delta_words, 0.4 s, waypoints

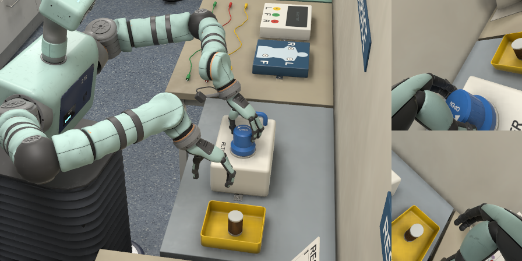R 19 882 999, 0 100 0, 96 0 -28, 64, tips 12 1 105, 18 78 106, 3 78 105. L 109 936 1234, 0 100 0, -85 0 52, 46, tips 13 -10 105, 18 -69 105, 3 -68 105. Base. Camera 1091, -1 60 80, 100 2 0

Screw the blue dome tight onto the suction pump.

R right 0 tipaway 0 open 1t500500500i500500500m500500500 L left 1 cw 50 close 15t502473494i499519496m501511498 B500500500
